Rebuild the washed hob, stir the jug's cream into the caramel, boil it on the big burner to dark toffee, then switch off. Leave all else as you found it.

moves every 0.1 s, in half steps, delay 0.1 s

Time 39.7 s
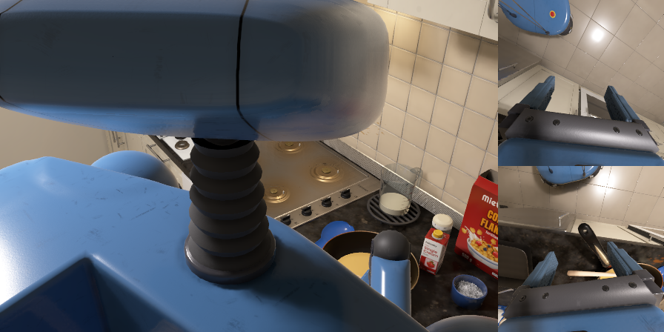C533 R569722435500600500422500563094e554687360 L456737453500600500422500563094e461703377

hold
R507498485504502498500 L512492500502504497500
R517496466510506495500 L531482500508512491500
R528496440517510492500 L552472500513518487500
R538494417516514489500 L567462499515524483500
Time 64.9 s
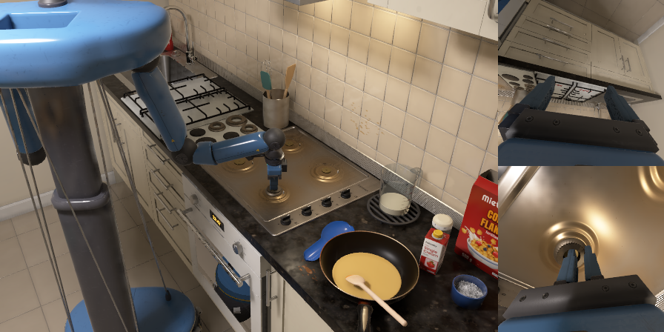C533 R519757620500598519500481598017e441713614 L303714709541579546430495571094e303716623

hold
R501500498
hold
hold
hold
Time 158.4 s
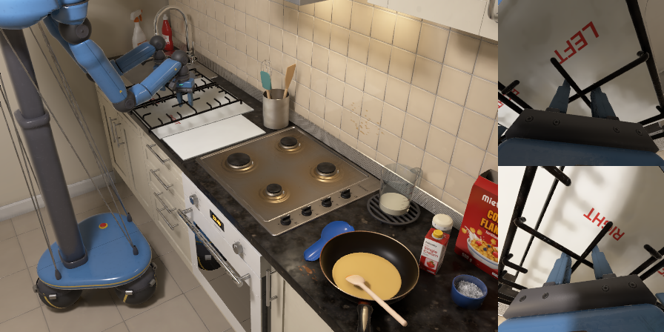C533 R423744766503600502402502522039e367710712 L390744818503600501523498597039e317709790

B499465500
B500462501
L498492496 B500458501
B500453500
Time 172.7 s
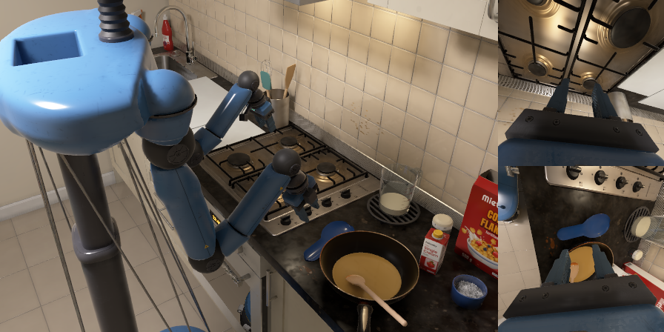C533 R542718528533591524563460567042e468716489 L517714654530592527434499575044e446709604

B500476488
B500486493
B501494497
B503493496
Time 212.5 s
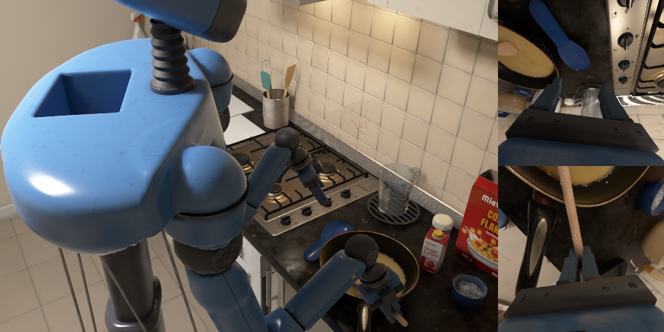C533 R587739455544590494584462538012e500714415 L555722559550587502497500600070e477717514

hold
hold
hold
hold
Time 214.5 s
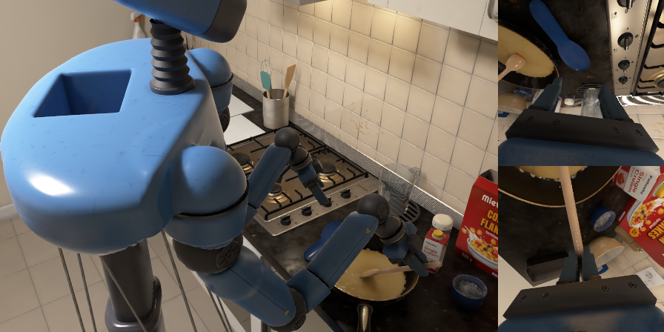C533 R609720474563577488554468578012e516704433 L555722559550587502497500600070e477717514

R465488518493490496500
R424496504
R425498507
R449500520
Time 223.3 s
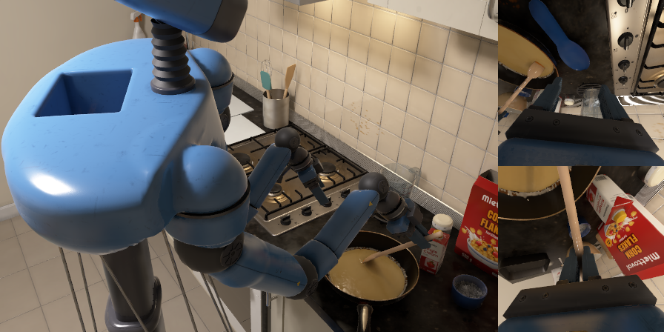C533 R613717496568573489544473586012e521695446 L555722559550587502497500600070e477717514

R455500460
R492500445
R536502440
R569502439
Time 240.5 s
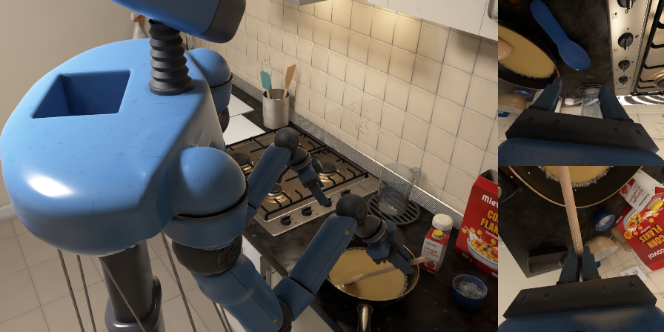C533 R597716474568573489544473586012e508709430 L554722559550587502497500600070e477717514

R507500561
R525498539
R541498509
R563500476
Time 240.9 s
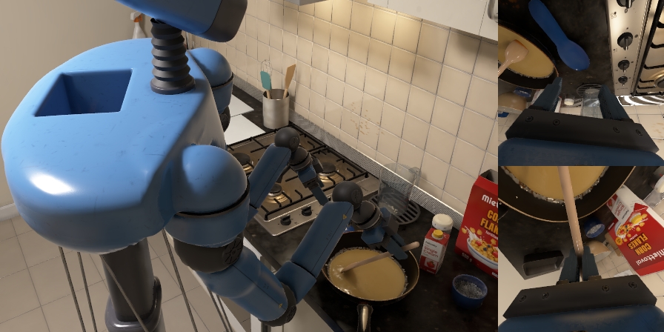C533 R599717486567573488544474586012e511705437 L555722559550587502497500600070e477717514

R580500456
R591498453
R590498462
R575498490
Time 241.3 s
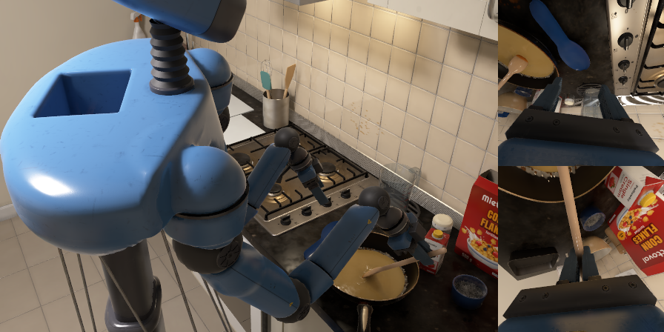C533 R613717480567573488544473586012e520701436 L555722559550587502497500600070e477717514

R553498521
R518498554
R486498574
R459498573
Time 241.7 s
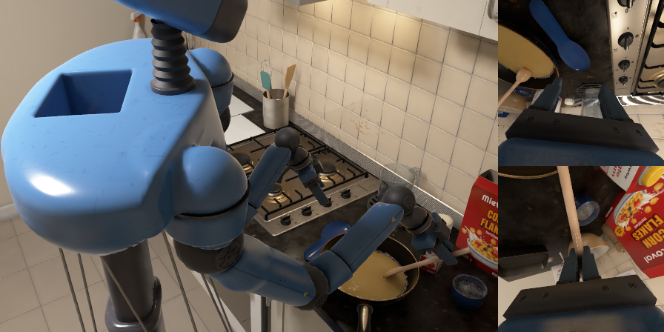C533 R628717482567573488544473586012e528694441 L555722559550587502497500600070e477717514

R442498558
R440498521
R448500481
R466502438
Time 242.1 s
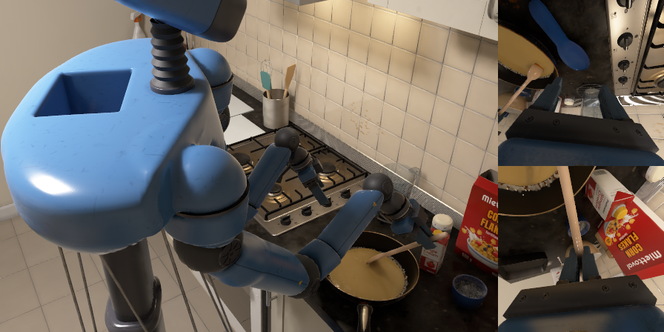C533 R617716494568573488544473586012e523695445 L555722559550587502497500600070e477717514

R485500408
R497500396
R501500401
R490500425
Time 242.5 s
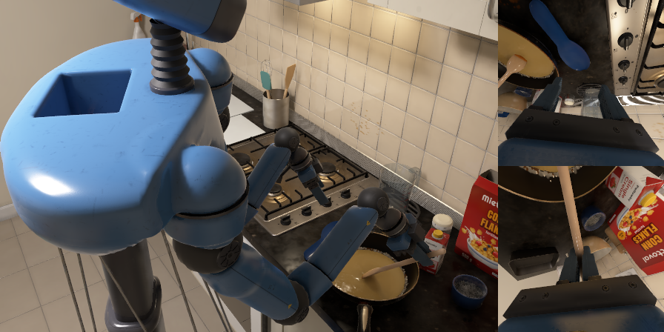C533 R612716479567573489543473586012e517704434 L555722559550587502497500600070e477717514

R478500453
R461498487
R447498514
R445500534
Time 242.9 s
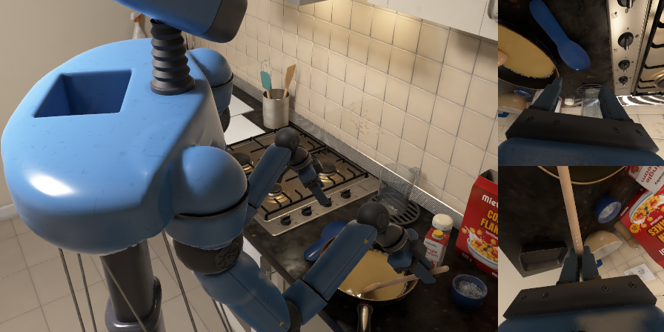C533 R607716465567573489544473586012e512708427 L555722559550587502497500600070e477717514

R458500544
R488500545
R522500540
R558500536
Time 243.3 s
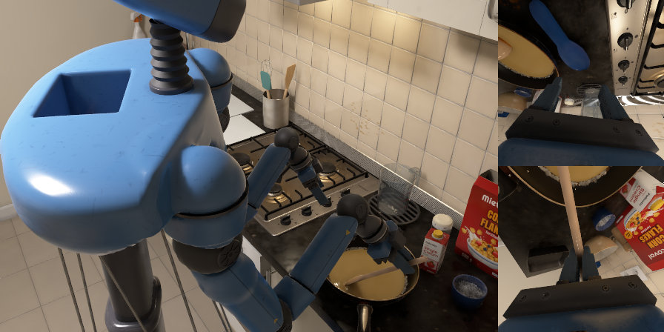C533 R599716474568573488544473586012e509708430 L554722559550587502497500600070e477717514

R585500534
R594500538
R587498545
R555498551
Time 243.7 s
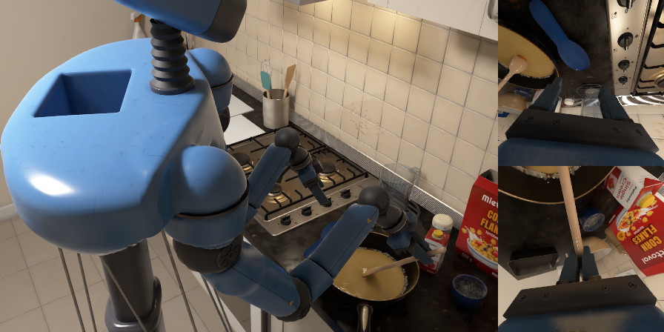C533 R613717481567573488544474586012e520700438 L555722559550587502497500600070e477717514

R517498556
R471498550
R436496538
R419498516
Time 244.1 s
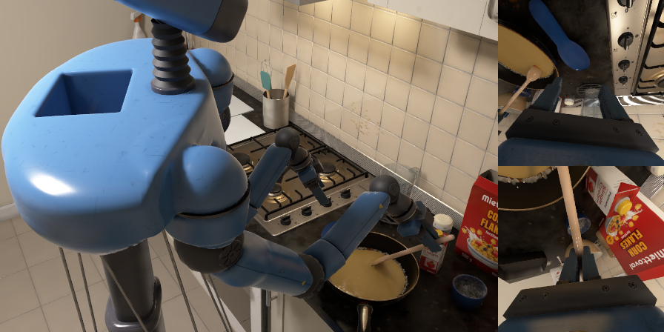C533 R622717492567573488544473586012e525693446 L555722559550587502497500600070e477717514

R422500493
R447500467
R481500448
R524502435
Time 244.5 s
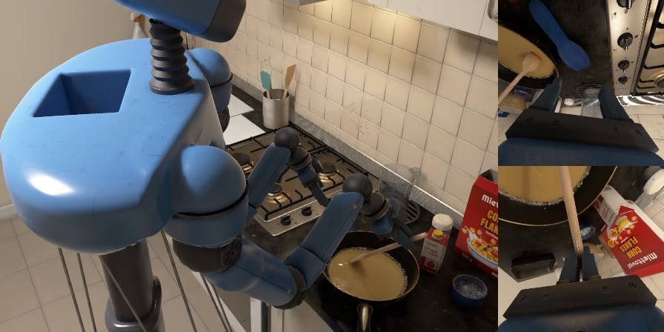C533 R605716493568573489543473586012e516700442 L554722559550587502497500600070e477717514

R559500428
R577500430
R575500436
R551498445
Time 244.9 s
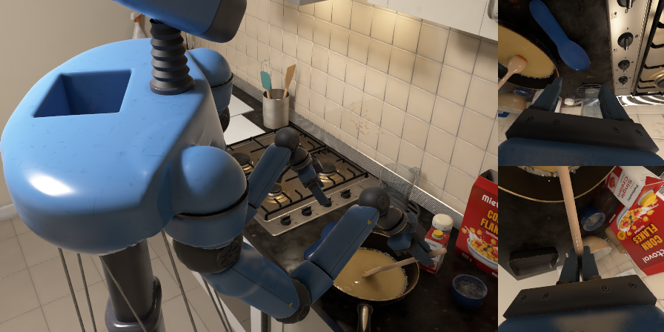C533 R613716480567573488544473586012e519702436 L555722559550587502497500600070e477717514

R521498452
R482498461
R454498469
R439498481
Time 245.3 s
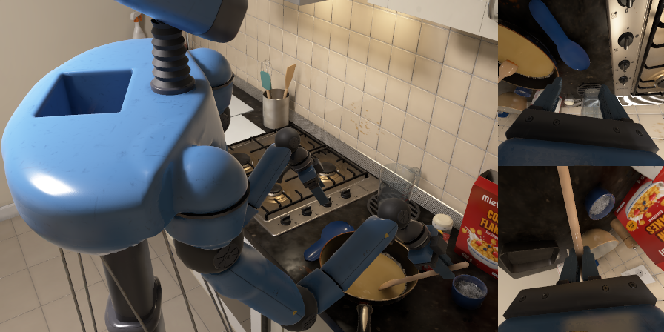C533 R621717467567573489544473586012e520703431 L555722559550587502497500600070e477717514

R439498495
R458500518
R483502542
R510502570
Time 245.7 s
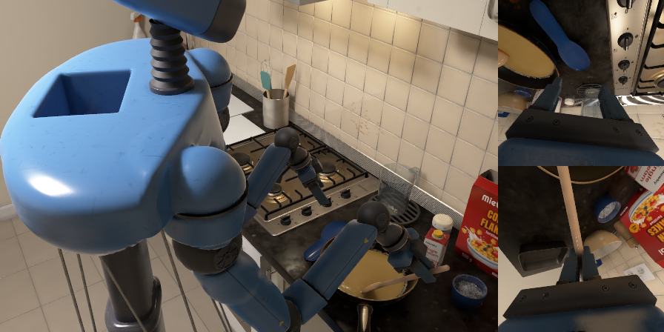C533 R609716466568573489544473586012e513708428 L554722559550587502497500600070e477717514

R529500589
R531498597
R520498595
R494498577
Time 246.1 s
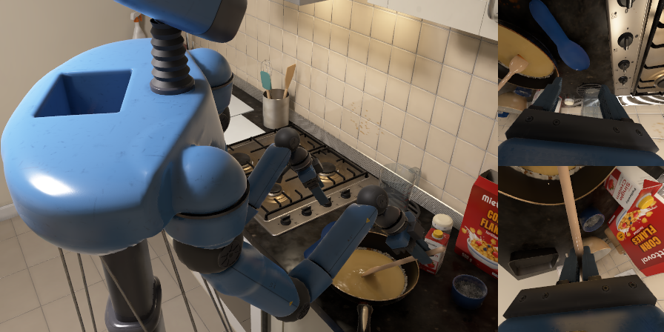C533 R613717484567573488544474586012e519701439 L555722559550587502497500600070e477717514

R467498548
R444498510
R429498477
R436500448
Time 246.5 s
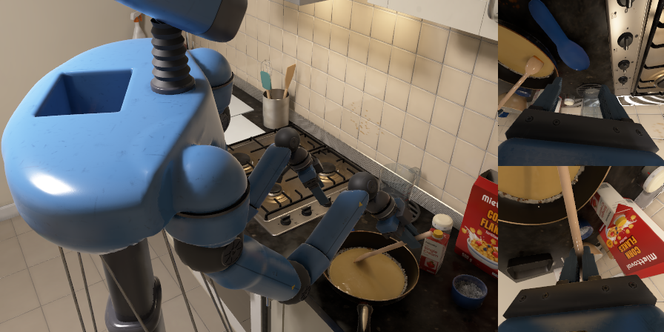C533 R607716495568573488544473586012e518698444 L555722559550587502497500600070e477717514

R454500434
R492500438
R528500452
R564502477
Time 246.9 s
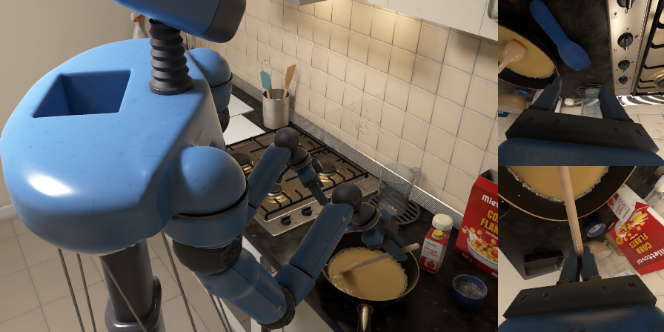C533 R598716483568573489543473586012e510706435 L554722559550587502497500600070e477717514

R584502498
R559498504
hold
hold
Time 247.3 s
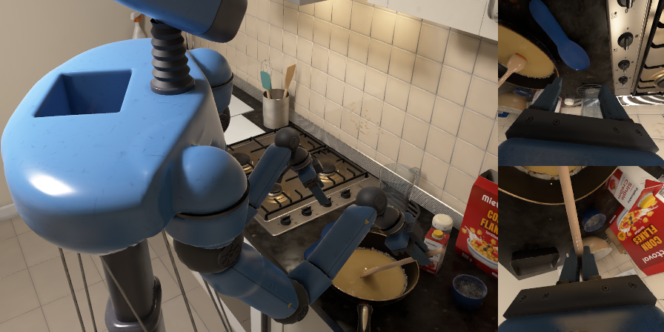C533 R612717481567573488544473586012e518702436 L555722559550587502497500600070e477717514

hold
hold
hold
R502502501
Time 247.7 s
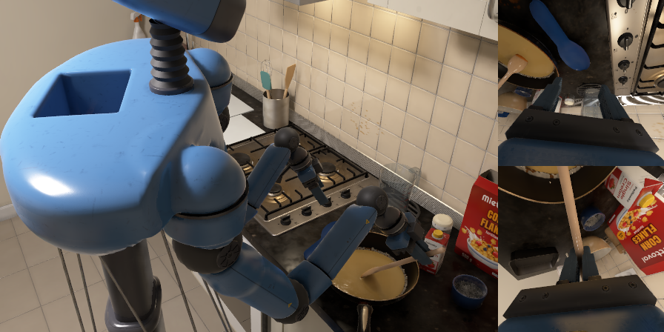C533 R612716480568573488544473586012e518702436 L554722559550587502497500600070e477717514

hold
hold
hold
hold
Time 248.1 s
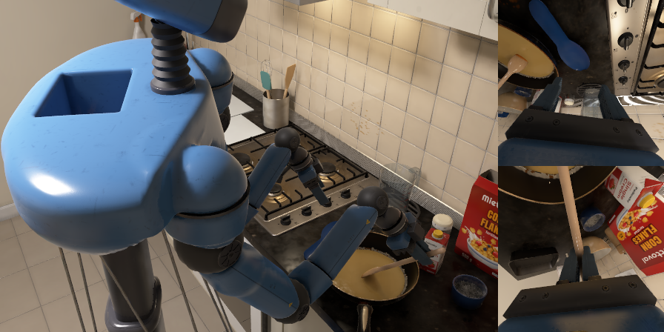C533 R612717480567573488544473586012e518702436 L555722559550587502497500600070e477717514

hold
hold
hold
hold
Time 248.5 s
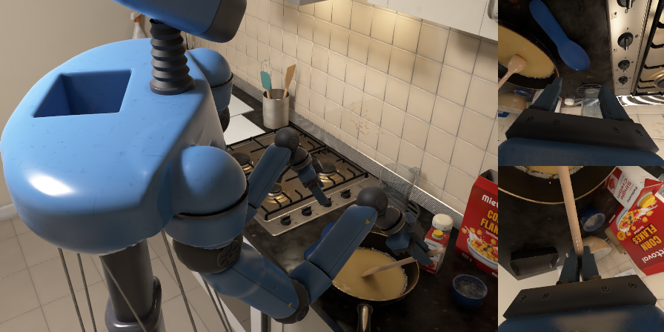C533 R612717480567573488544473586012e518702436 L555722559550587502497500600070e477717514

hold
hold
hold
hold
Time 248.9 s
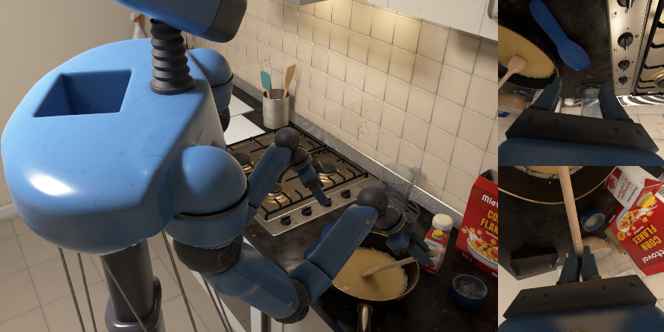C533 R612717480567573488544473586012e518702436 L555722559550587502497500600070e477717514

hold
hold
hold
R543498510
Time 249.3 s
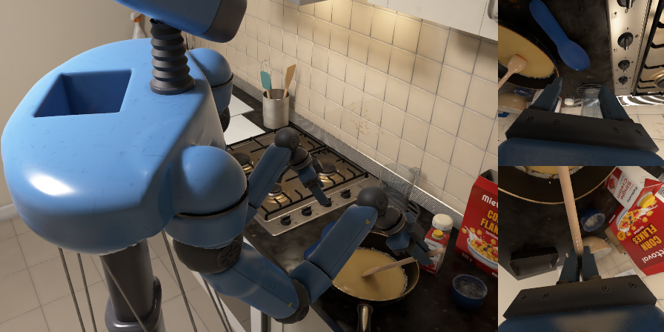C533 R612717480567573488544473586012e518702436 L555722559550587502497500600070e477717514

R582498516
R578498504
R553500486
R521500463
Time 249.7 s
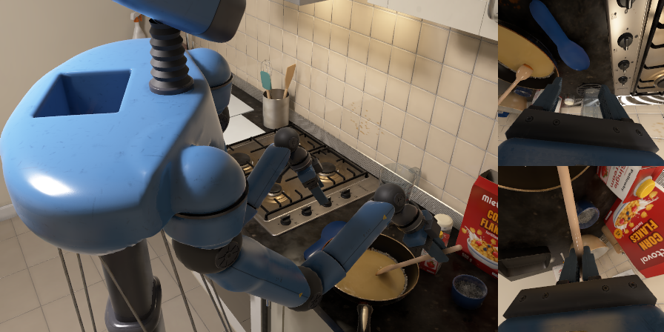C533 R624716482567573488544473586012e526696440 L555722559550587502497500600070e477717514

R493498444
R473498441
R463498451
R459500479
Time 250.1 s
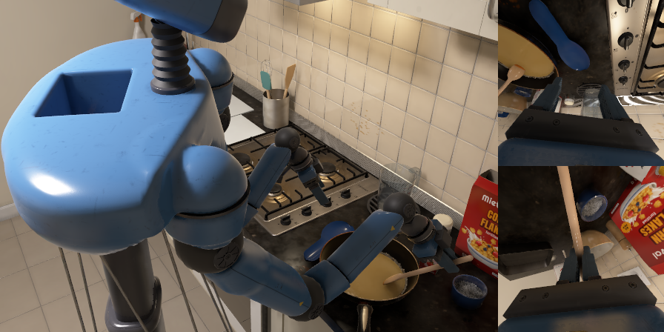C533 R625716472567573489544473586012e525700434 L555722559550587502497500600070e477717514

R458500514
R455500552
R453500579
R446498586
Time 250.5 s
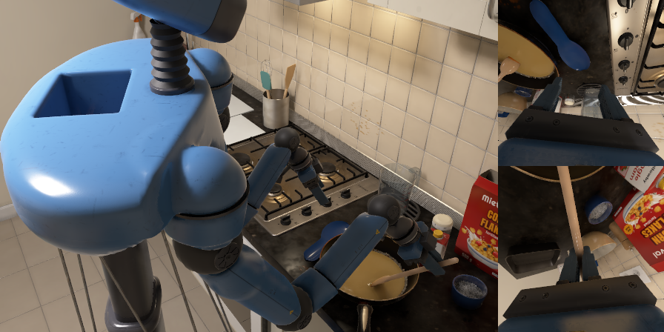C533 R616717474568573489544473586012e519703433 L555722559550587502497500600070e477717514

R439498578
R438500546
R444500507
R457500463
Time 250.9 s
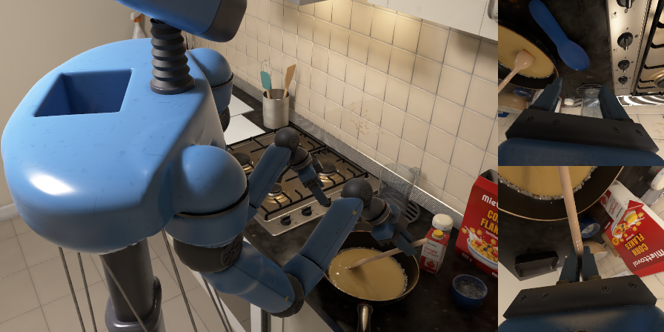C533 R603716490568573488544473586012e514702440 L555722559550587502497500600070e477717514

R473500431
R497500418
R520500423
R540500455
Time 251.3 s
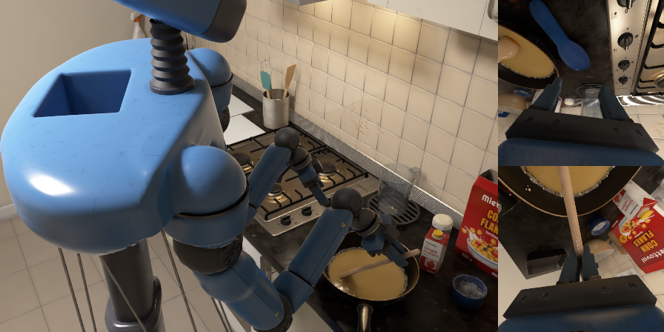C533 R597716477568573489544473586012e508708431 L555722559550587502497500600070e477717514

R555500492
R560498536
R558500569
R553498588
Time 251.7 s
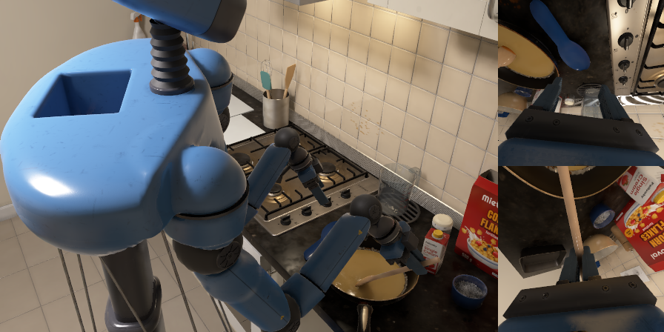C533 R608717474567573488544473586012e514706432 L555722559550587502497500600070e477717514

R546498588
R542498564
R541498533
R540498492
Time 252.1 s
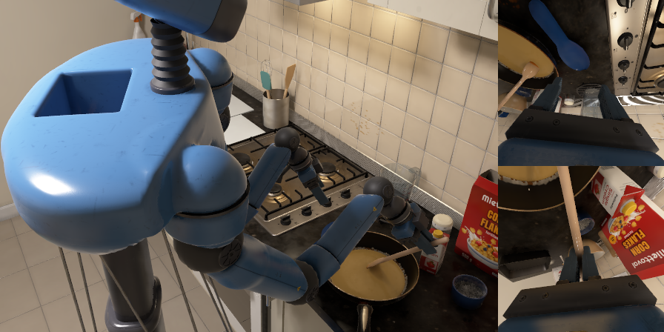C533 R618717490567573488544474586012e524695444 L555722559550587502497500600070e477717514

R537498460
R529500443
R513500442
R487498457
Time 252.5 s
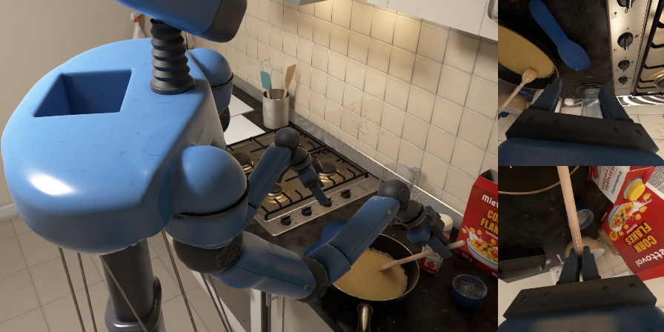C533 R627717485567573489544473586012e528694442 L555722559550587502497500600070e477717514

R461498476
R430500499
R409500514
R400498513
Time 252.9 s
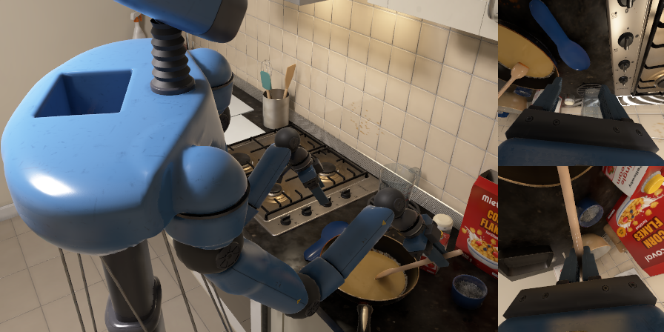C533 R619717479567573489543473586012e522700437 L555722559550587502497500600070e477717514

R402500505
R425500484
R456500461
R498502442
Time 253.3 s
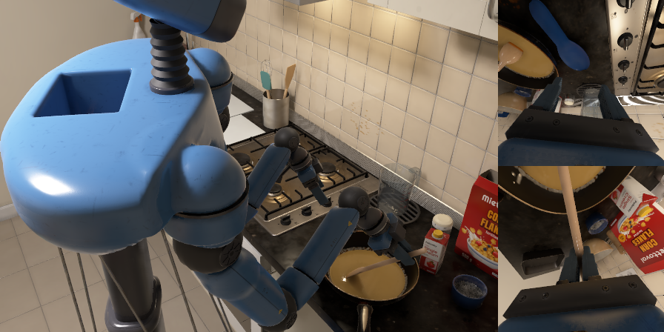C533 R601716480568573489543473586012e510707433 L554722559550587502497500600070e477717514

R536502435
R562500447
R571500466
R560498502
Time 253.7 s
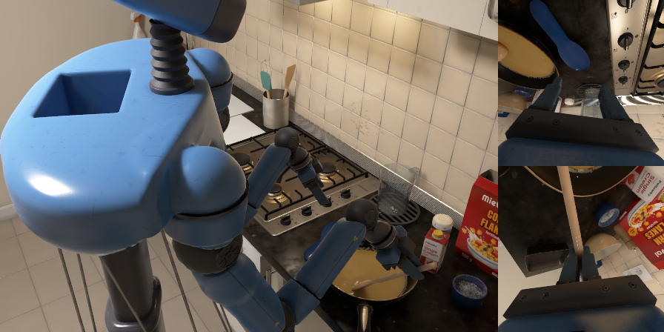C533 R605717467567573489544473586012e510709427 L555722559550587502497500600070e477717514

R539498536
R510498567
R483498591
R467498597
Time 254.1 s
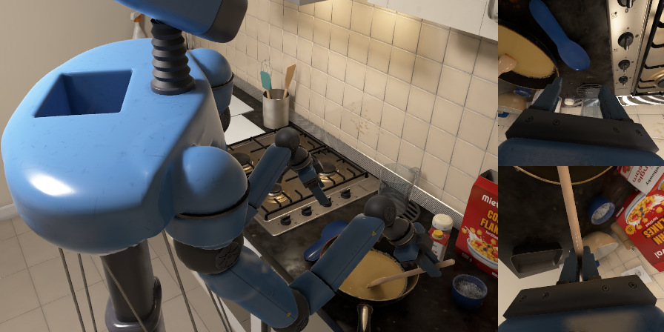C533 R614717470567573488544473586012e517704433 L555722559550587502497500600070e477717514

R465498594
R482498574
R506500551
R533500526
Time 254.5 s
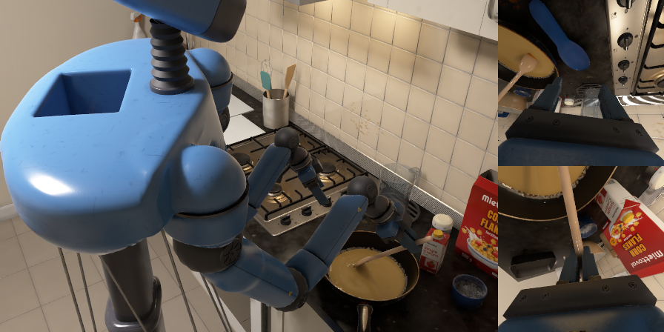C533 R608716493568573488544473586012e518699443 L554722559550587502497500600070e477717514

R554498504
R562498484
R553500472
R525500464
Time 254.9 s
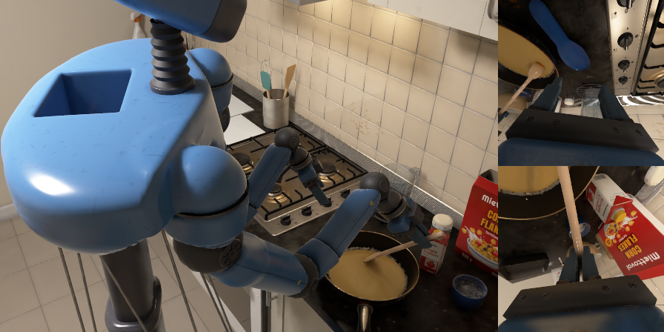C533 R618716495567573488544473586012e524693446 L555722559550587502497500600070e477717514

R493498455
R456498446
R431498438
R425498432
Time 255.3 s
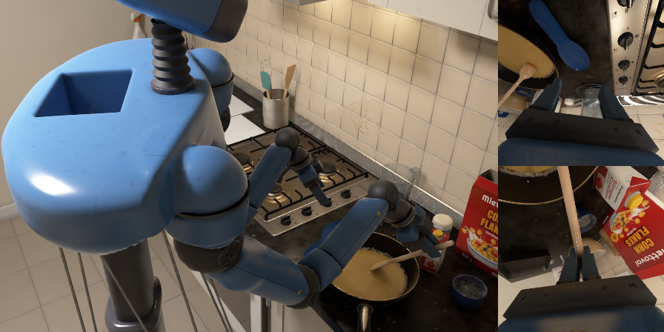C533 R620717487567573489544473586012e522698440 L555722559550587502497500600070e477717514

R433500427
R465500431
R503500443
R542502463
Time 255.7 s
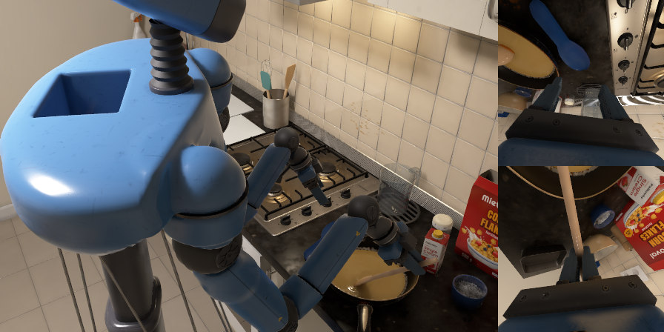C533 R605716470568573489543473586012e511708429 L554722559550587502497500600070e477717514

R571502485
R581500511
R571498533
R538498548
